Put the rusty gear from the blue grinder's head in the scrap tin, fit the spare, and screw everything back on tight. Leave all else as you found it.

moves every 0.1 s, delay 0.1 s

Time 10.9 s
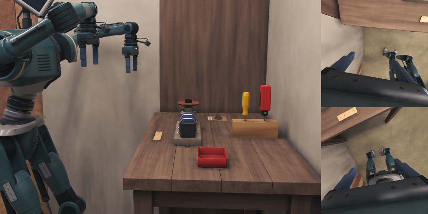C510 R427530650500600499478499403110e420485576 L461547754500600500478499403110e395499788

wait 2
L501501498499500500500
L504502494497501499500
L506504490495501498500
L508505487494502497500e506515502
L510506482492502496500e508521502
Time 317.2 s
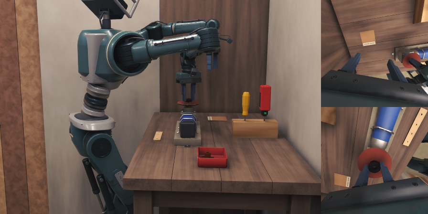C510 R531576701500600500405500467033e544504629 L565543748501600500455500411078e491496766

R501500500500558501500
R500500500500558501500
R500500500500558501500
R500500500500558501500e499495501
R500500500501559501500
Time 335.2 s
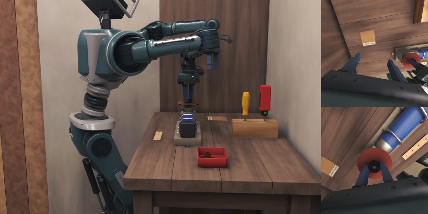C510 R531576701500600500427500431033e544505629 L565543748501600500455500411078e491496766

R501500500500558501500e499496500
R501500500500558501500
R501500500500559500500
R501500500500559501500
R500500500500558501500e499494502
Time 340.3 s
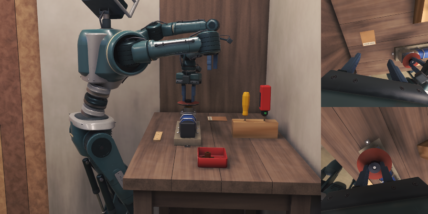C510 R531577701500600500592500461032e544507629 L565544749500600500455500411078e491496766

R500500499500541500500
R500500499500551500500e499497502
R500500499500553501500 Le500497498
R500500499500554501500
R500500499500553501500
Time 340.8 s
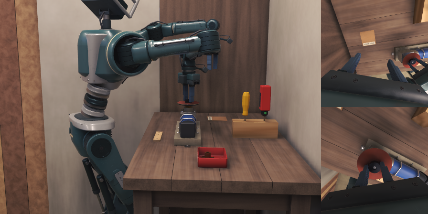C510 R531577701500600500557500418032e544506629 L565544749500600500455500411078e491496766

R500500500500553501500
R500500500500553501500
R500500500500553501500e500497499
R500500500500553501500
R500500500500553501500
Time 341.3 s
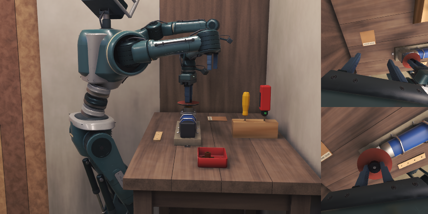C510 R531577701500600500465500406032e544506629 L565543748500600500455500411078e491495766

R500500500500553500500
R500500500500553500500e499495501
R500500500500554501500
R500500500500553501500
R501500500500553501500
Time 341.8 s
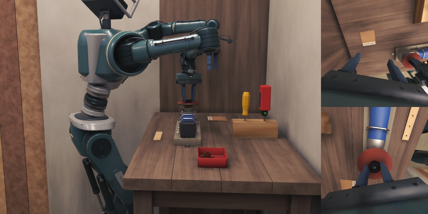C510 R531577701500600500401500484032e544504629 L564544749500600500455500411078e491495766

R501500500500553501500
R501500500500553501500e500497500
R501500500501553501500
R501500500501553501500
R501500500500554501500e499496500
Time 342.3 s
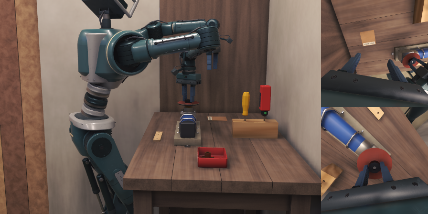C510 R531577701500600500429500571032e544503630 L564543748501600500455500411078e491495766

R501500500500552500500
R500500500500534500500
R500500499501514501500
hold
R500500500500502500500
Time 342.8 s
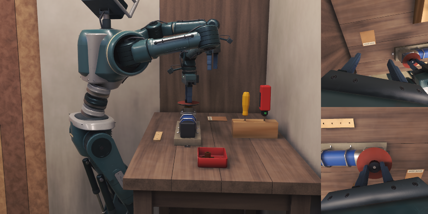C510 R531577701500600500488500599032e544502630 L565544749500600500455500411078e491495766

hold
hold
R500500500500501500518
hold
hold
hold
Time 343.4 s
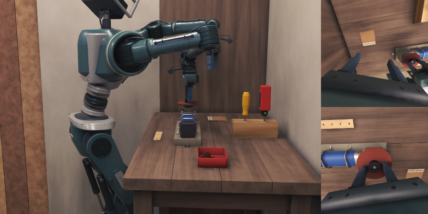C510 R531577701500600500489500599049e544502630 L565543748500600500455500411078e491495766

R500499500
R500490500500499500500
R500478499500497500520
R498469497500491500500
R496465494500485500500
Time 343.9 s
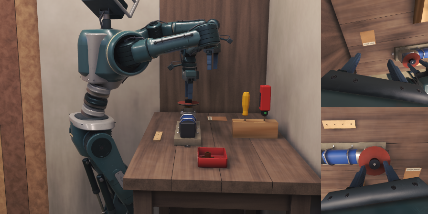C510 R531571701500600500486500599055e543500629 L565544749500600500455500411078e491495766

R493466488500482500500
R490470481500481500500
R487476475499481500500e490489475
R484482471499481500500
R483488470500482500500
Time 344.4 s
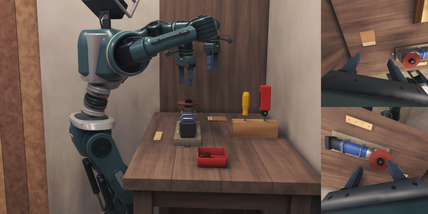C510 R526555692500600500454500589070e539494620 L565544748500600500455500411078e491495766

R484493470500482500500
R487497476500482500500
R491499483499483500500
R495500491499489500500
hold
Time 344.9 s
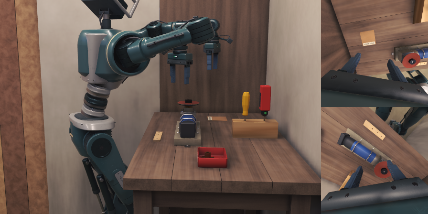C510 R520552680500600500429500570070e534496606 L565543748500600500455500411078e491495766

R500500500500499500500
hold
hold
hold
hold
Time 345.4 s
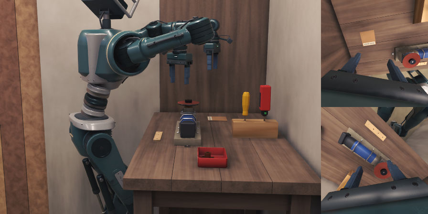C510 R519552680500600500428500569070e534496606 L565543749500600500455500411078e491495766

hold
hold
hold
hold
hold
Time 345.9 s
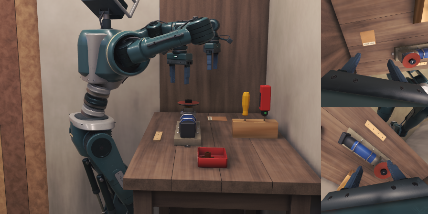C510 R519552680500600500428500569070e534496606 L565543749500600500455500411078e491495766

done
